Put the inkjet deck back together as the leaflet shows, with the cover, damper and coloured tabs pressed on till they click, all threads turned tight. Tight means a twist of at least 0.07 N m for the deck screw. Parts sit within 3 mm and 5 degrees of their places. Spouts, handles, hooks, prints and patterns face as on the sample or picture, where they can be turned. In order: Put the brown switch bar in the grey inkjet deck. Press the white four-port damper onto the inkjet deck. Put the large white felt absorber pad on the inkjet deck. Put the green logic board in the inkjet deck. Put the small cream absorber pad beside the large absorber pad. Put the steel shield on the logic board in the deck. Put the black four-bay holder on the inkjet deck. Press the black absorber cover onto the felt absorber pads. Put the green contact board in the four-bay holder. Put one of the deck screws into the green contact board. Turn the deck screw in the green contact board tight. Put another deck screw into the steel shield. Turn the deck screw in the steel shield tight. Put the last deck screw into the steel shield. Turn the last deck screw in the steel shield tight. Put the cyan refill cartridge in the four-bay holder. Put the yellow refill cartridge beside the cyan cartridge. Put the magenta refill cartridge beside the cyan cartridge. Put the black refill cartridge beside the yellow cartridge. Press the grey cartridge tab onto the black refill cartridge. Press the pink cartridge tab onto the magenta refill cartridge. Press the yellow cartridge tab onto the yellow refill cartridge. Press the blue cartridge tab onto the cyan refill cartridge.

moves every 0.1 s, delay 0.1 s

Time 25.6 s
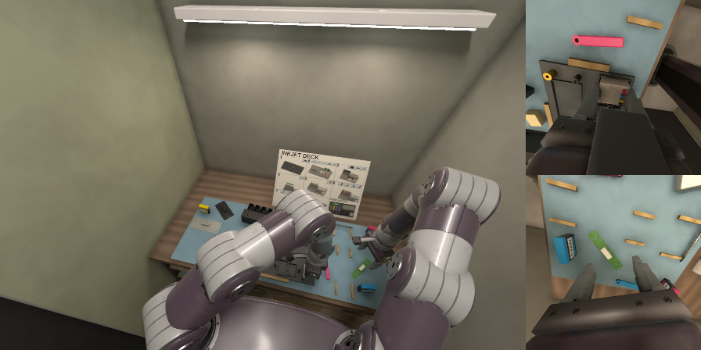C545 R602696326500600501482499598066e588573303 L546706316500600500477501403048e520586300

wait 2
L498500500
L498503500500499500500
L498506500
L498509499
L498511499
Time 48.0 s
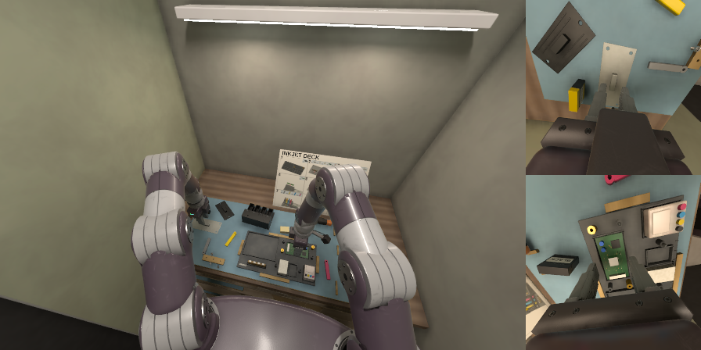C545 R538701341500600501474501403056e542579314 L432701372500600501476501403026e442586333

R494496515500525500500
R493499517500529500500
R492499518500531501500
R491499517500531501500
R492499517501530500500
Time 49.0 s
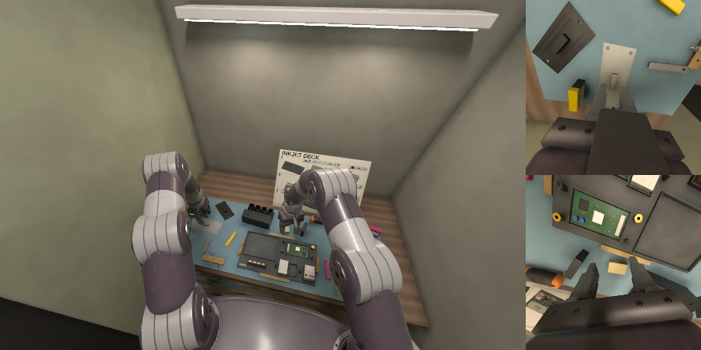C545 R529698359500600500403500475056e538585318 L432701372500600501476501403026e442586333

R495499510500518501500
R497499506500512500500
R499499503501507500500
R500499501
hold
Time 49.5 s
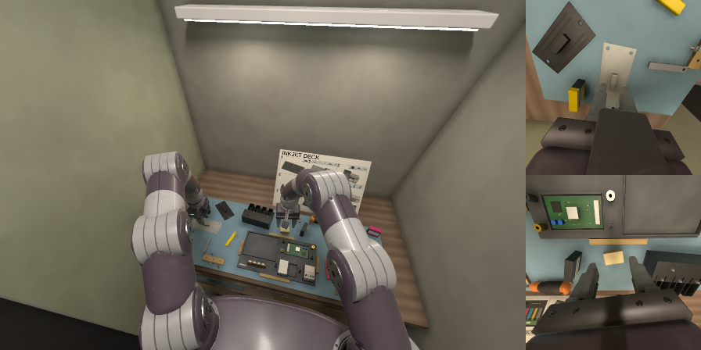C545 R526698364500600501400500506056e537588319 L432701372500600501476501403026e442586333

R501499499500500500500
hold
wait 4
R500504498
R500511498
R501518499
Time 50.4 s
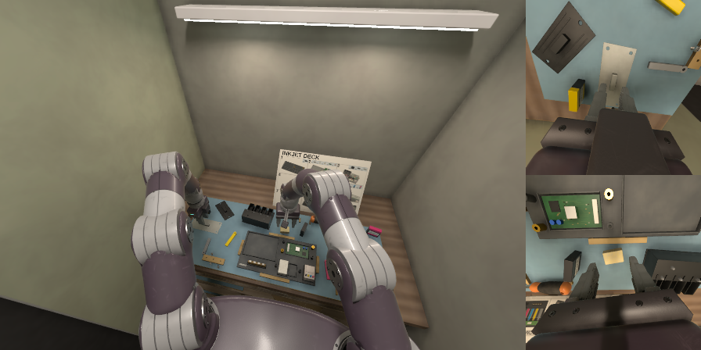C545 R526699364500600501400500507056e537589319 L432701372500600501476501403026e442586333

R501522499
R501519498
R500512499
R500505499
hold
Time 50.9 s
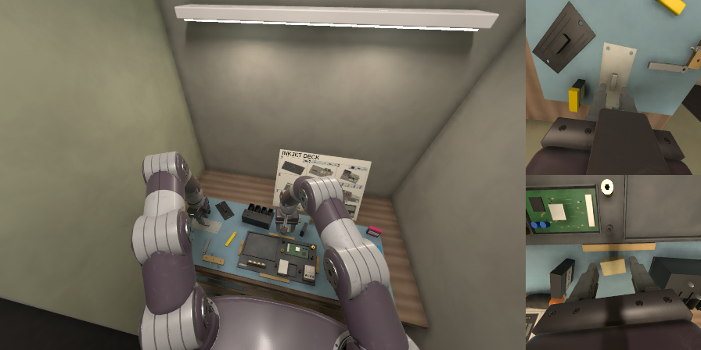C545 R526709364500600501400500507056e536596321 L432701372500600501476501403026e442586333

hold
R501499499500500501483
hold
R501499499500500500500
hold
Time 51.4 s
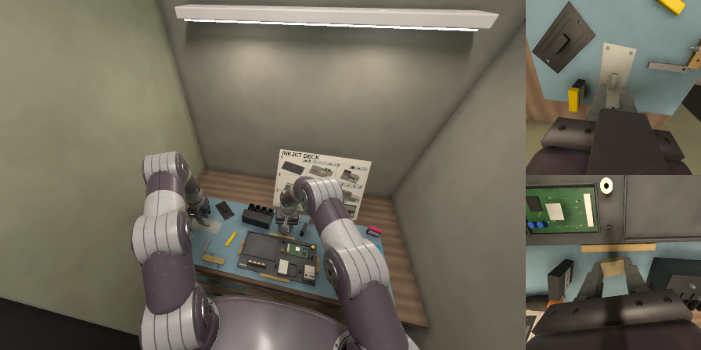C545 R526709364499600501400499506039e536597322 L432701372500600501476501403026e442586333

hold
hold
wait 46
R501494499
R501487499
R501478499
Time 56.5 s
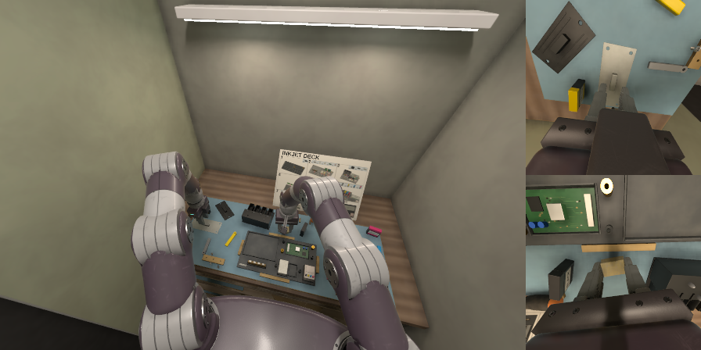C545 R526708364500600501400500506039e536596321 L432701372500600501476501403026e442586333

R501472497500499500500
R501476494500496500500
R501485489500491500500
R502493482500485500500
R503498475500479500500
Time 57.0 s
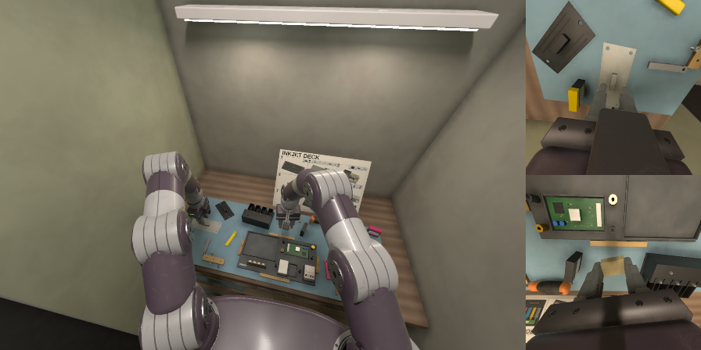C545 R526697362500600501400500500039e537586318 L432701372500600501476501403026e442586333

R504500470499474500500
R504499466499471500500
R504499464500469500500
R504499465500469500500
R504499465500469500500
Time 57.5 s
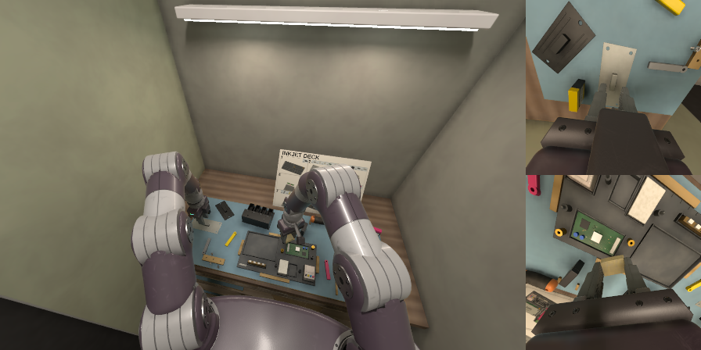C545 R528697346499600501412500452039e537578313 L432701372500600501476501403026e442586333

R504499465500470500500
R505500465499470500500
R505500466499470500500
R504499469500473500500
R503499474500477500500
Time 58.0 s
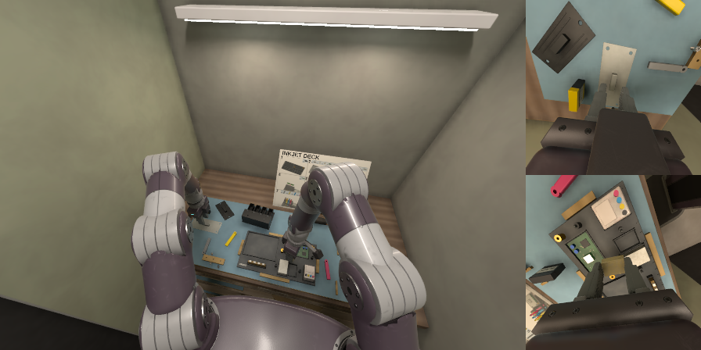C545 R530697328499600501452500412039e536573308 L432701372500600501476501403026e442587333

R502504481500483500500
R502510487500490500500
R501512494500495500500
R501512497
R501508499
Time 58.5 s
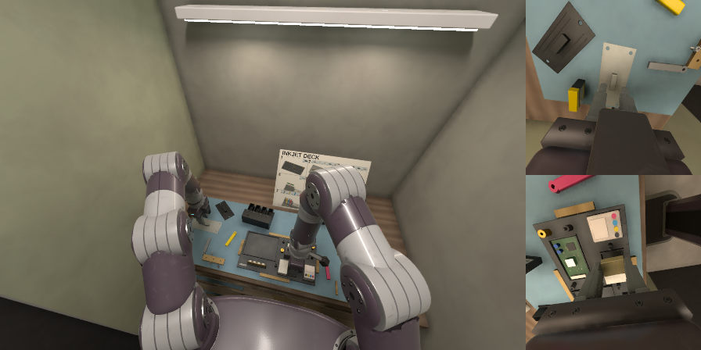C545 R531701320499600501478501402039e535575307 L432701372500600501476501403026e442587333

hold
R500500499
hold
R501499499
hold
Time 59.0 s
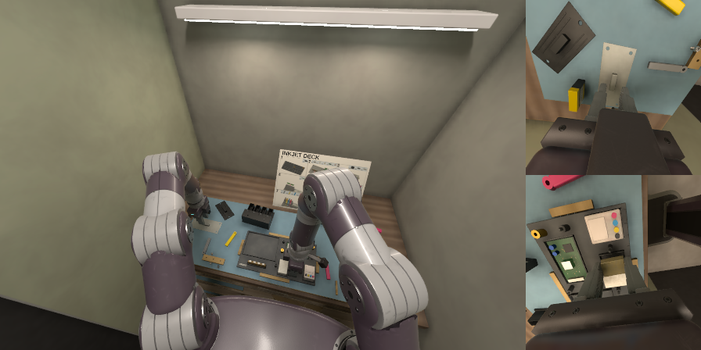C545 R530703320500600501478501402039e534577308 L432701372500600501476501403026e442586333

hold
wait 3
R501500499
R501502499
R501504499500501500500
R501504499
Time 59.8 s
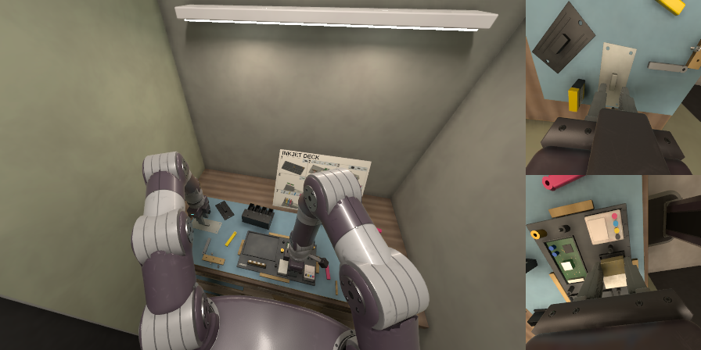C545 R531704320500600501478501402039e534577308 L432701372500600501476501403026e442587333

R501504499
R501504499
R501504498
R501504498
R500503499
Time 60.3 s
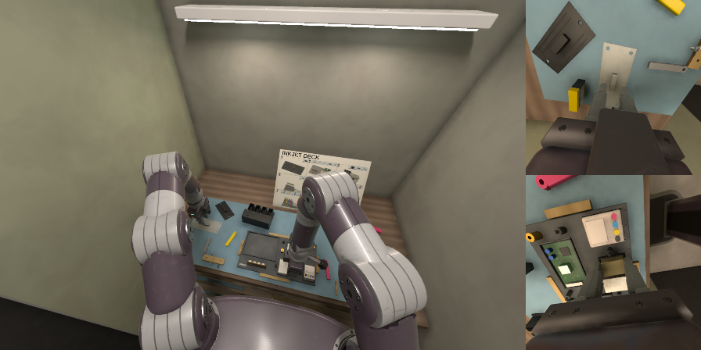C545 R531706319500600501477501403039e534580309 L432701372500600501476501403026e442586333

hold
hold
hold
R501499499500500500512 L501503499
L501509499
L501515499
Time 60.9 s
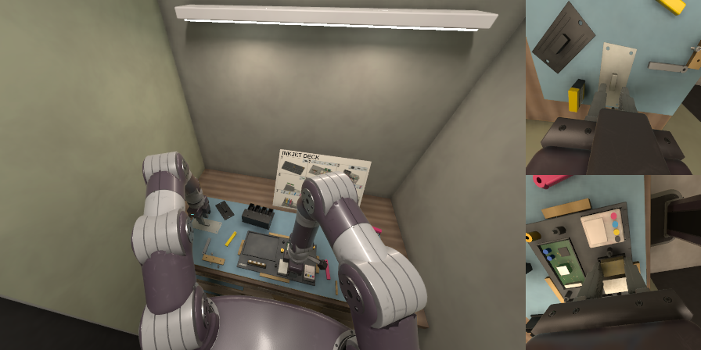C545 R531707319500600501477501403048e534581309 L432702372500600501476501403026e442587333

L501519499501500501500
L501517499
L501511499
hold
hold
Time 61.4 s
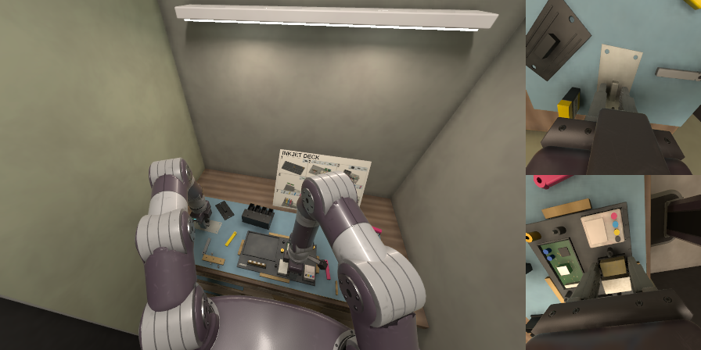C545 R531707319500600501477501403051e534581309 L432711372499600501476501403026e442594336

hold
L501499499500500500481
hold
hold
hold
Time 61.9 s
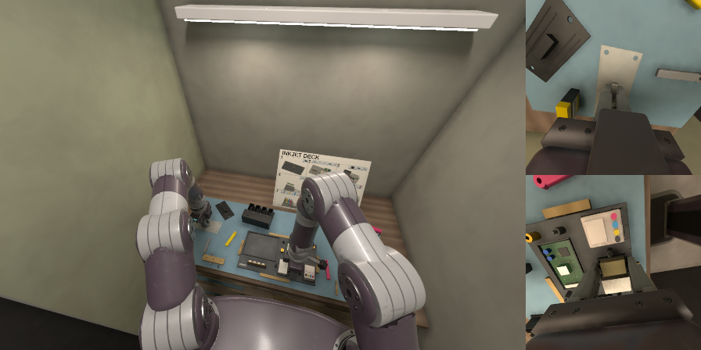C545 R531707319500600501477501403051e534581309 L432711372499600501476501403011e442594336

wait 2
R501494499 L500493499500500500504
R502487499500499500475 L501486499
R507479499500498500500 L507476497
R515476499500495500500e514478495 L516472494e505487495
R528483500500491500500 L530478489
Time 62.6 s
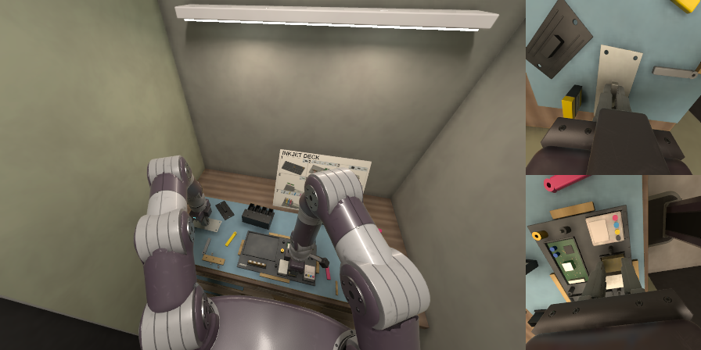C545 R532702319500600501478500402026e536576307 L433706372499600501476501403011e443589334

R540494500500487500500 L543487486
R549500500500484500500e540499503 L551494485
R554502501500482500500e545503500 L553496484e533490498
R555502501500482500500e546504497 L553498483e534492498
R556501501500482500500e546504495 L554498482e536494497
